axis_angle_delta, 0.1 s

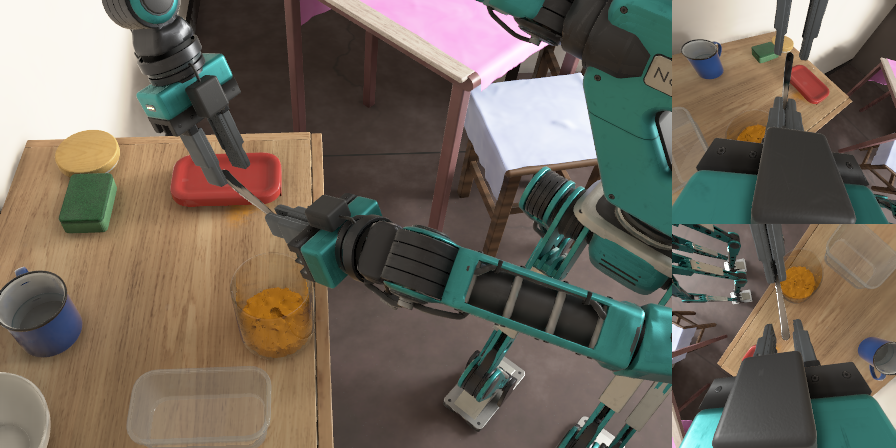R 478 -391 214, -2 43 -90, 100 4 -1, 27. L 475 -302 181, 3 -91 -42, -100 -3 0, 6. Camera 785 71 777, -46 -43 -78, -68 73 0

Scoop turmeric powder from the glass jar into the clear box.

right position: 0.0 0.3 -0.6
left position: 0.0 0.0 0.0; rotation: 0.28 -0.64 0.72 0.1; gripper: 0.0
